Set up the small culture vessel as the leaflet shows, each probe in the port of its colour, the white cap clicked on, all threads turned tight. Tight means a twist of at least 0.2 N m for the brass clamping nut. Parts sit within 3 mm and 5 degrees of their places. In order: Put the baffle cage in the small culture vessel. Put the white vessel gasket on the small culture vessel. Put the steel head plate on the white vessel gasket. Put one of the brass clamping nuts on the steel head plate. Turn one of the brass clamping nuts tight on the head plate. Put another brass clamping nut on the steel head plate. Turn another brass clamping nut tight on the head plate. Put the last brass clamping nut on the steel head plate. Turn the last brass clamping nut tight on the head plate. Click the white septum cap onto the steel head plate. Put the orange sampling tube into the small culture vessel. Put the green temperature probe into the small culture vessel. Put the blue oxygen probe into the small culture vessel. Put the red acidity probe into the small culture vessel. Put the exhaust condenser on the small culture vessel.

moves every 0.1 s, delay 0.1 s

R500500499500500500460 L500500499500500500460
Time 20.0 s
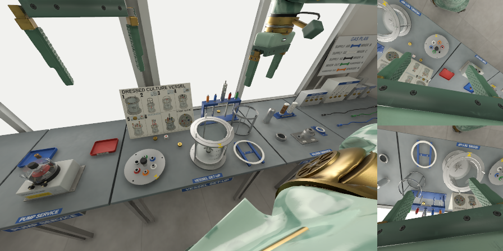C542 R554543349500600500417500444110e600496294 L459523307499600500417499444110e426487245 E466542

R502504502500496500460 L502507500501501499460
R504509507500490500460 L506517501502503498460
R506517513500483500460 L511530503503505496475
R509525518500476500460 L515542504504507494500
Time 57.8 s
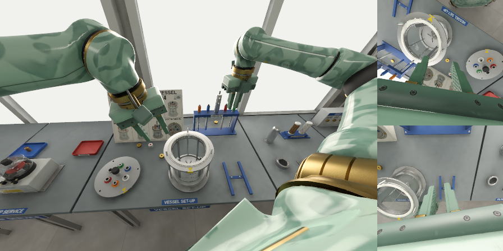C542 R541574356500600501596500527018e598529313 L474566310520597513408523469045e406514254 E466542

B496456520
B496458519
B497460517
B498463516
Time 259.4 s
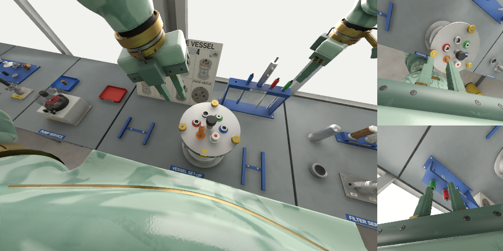C562 R596579338498600500423498436031e612522267 L488559300526596503596474502026e401511311 E515562

R504506509501497499500 L483493510490470498500
L482495510489470498500
L482496511489470499500
R500499500 L482497511489470499500
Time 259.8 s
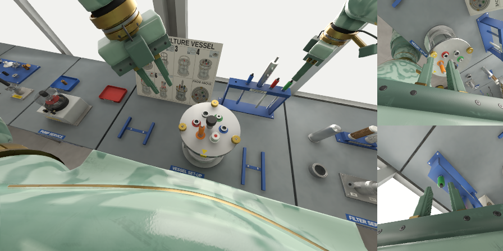C562 R598583344499600500427499432031e608525272 L480556306529596500583475550026e391515306 E515562

L482498511489470499500
L482500511489470499500
L482501511488471499500
L482502511488471500500e487504487
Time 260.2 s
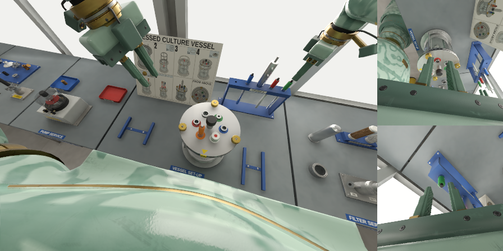C562 R598582344499600500427500432031e608525272 L470556312532595497545488589026e382520299 E515562

L482503511488470500500
L483504511488470500500
L482506511487471500500
L482506511487471500500
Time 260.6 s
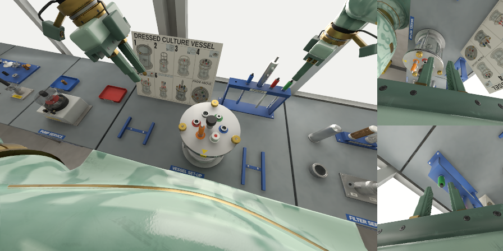C562 R598582344499600500427500432031e608525272 L463557316535594495506504600026e377522294 E515562

L482506511487471501500
L482506511487471501500
L483505511487473501500
L485505510488475501500
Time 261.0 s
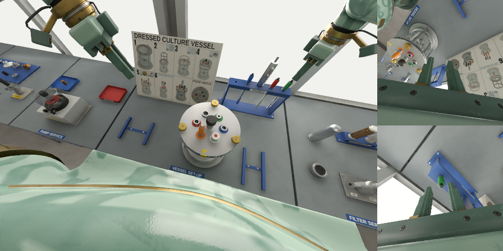C562 R598582344499600500427500432031e608525272 L455560321538592492462523589026e373525289 E515562

L488504507491481501500
L492502505494488501500
L496500502497494500500
L499500500499498500500
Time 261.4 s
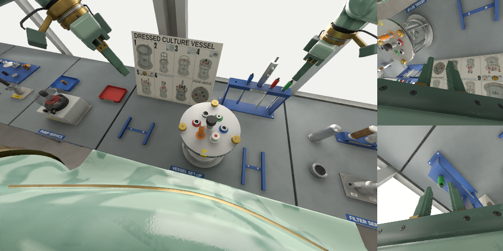C562 R598582344499600500427500432031e608525272 L450562325539591490436535569026e371527287 E515562

hold
hold
R498509500
R496519500
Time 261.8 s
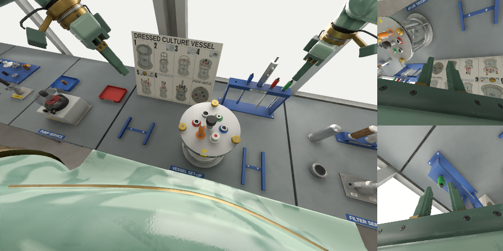C562 R598583344499600500427500432031e608525272 L450562325539591490436535568026e371527287 E515562

R498522500
R499522499
R500519499
R500516499
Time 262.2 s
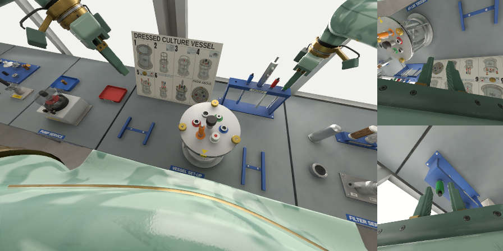C562 R597594344499600500427499432031e608530272 L450562325539591490436535568026e371527287 E515562

R500509500
R500502500
hold
R500499499500500499469
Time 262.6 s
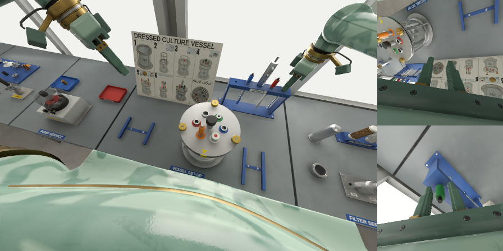C562 R597596344499600500427499432031e608532273 L450562325539591490436535568026e371527287 E515562

hold
hold
hold
hold
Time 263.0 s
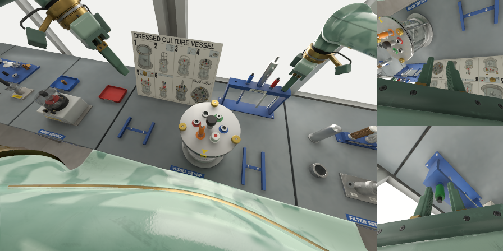C562 R597596344500600500427500432017e608532273 L450562325539591490436535568026e371527287 E515562

hold
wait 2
R500488500
R500477500
R500470499e500482498
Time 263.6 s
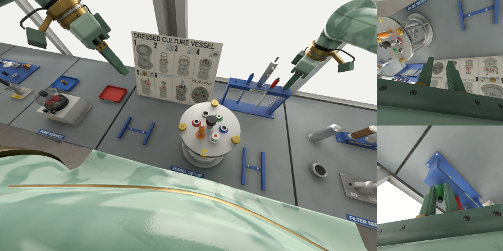C562 R597593344500600500427500432016e608531273 L450562325539591490436535568026e371527287 E515562

R500467499e499480498
R500466499
R500466500
R500467500
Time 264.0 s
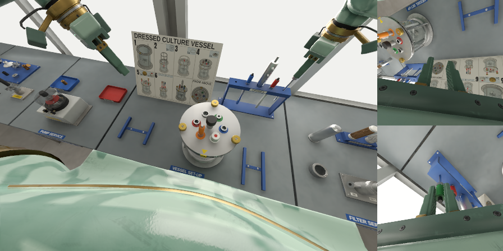C562 R597578344500600500427500432016e607523272 L450562325539591490436535568026e371527287 E515562

R499467499
R499466499
R499466499
R497469498500498500500
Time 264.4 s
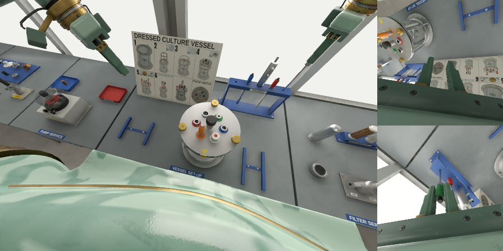C562 R597563344500600500427500432016e606516272 L450562325539591490436535568026e371527287 E515562

R492472495500497500500
R480482489500493500500
R469491484500488500500
R460495479500484501500
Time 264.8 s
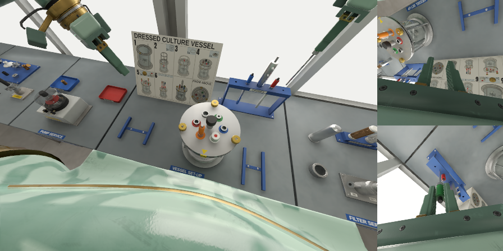C562 R590554340501600500433501426016e605510271 L450562325539591490436535568026e371527287 E515562

R454496476500482501500e504491492
R452496474499481500500
R451496474499481500500
R451496474500481501500
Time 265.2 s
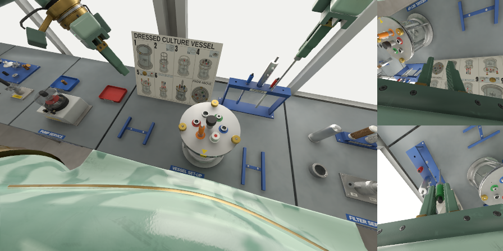C562 R570552330501600500456501410016e606506267 L450562325539591490436535568026e371527287 E515562

R451496474500481501500
R450496474499481501500
R450496475499481500500
R450496475500481500500
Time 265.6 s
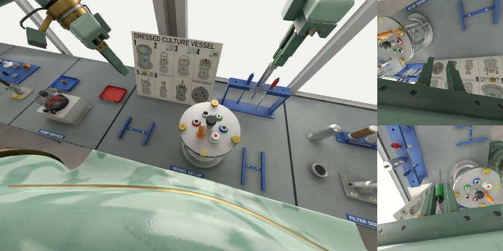C562 R549550318500600500483500401016e603503269 L450562325539591490436535568026e371527287 E515562

R451496474500481501500
R453496475499482501500
R457496477499483501500
R466497482500487501500
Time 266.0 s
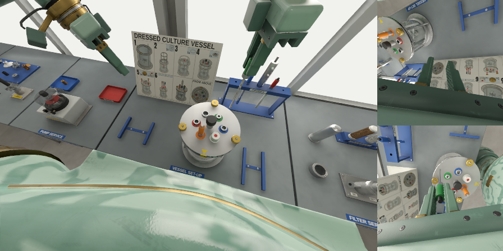C562 R526548306500600500514500401016e591499275 L450562325539591490436535568026e371527287 E515562

R478498488500491500500
R490499494
hold
R500500500500500501500
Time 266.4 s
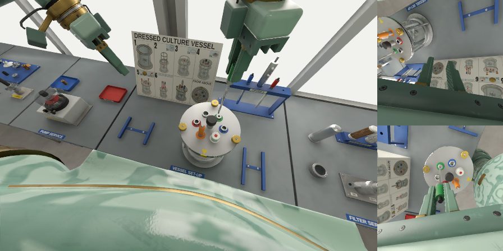C562 R520548303501600500522500403016e587498277 L450562325539591490436535568026e372527287 E515562

hold
hold
R502503499500500499500
R504506499499500499500
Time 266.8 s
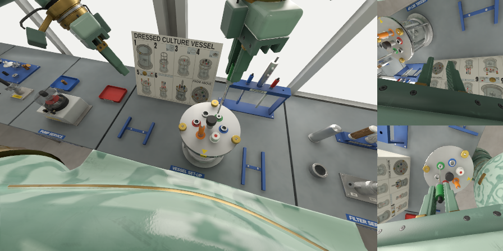C562 R520549303500600500523500403016e588498277 L450562325539591490436535568026e371527287 E515562

R503506500
R501505500
R500505499
R500505499
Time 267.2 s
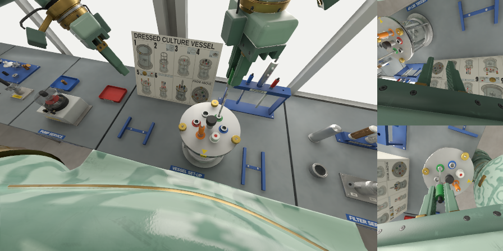C562 R521551303501600499523499403016e588500277 L450562325539591490436535568026e371527287 E515562

R500505500
R500504500
R500503500
hold
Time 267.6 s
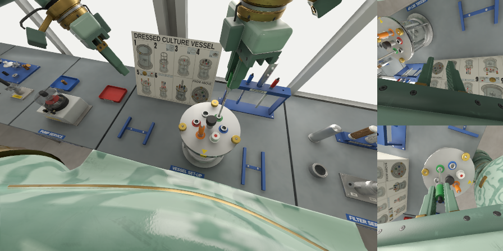C562 R521553303501600499522499403016e588501278 L450562325539591490436535568026e371527287 E515562

hold
hold
R500509499
R500519500
R500525500
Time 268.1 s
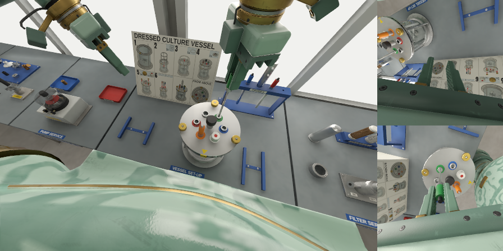C562 R521555303501600499523499403016e589503279 L450562325539591490436535568026e371527287 E515562

R500527500
R500528500
R500528500
R500528500
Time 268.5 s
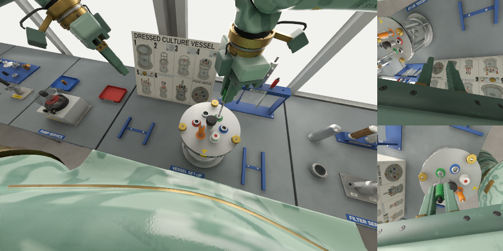C562 R521569303501600499523499403016e590512282 L450562325539591490436535568026e371527287 E515562

R500528500
R500525500
R500521500
R500516500
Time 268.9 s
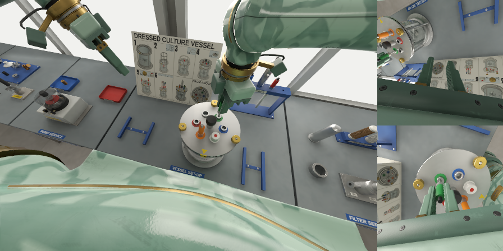C562 R521579303501600499523499403016e590519284 L450562325539591490436535568026e371527287 E515562

R499511500
hold
R499502501500500500510
hold
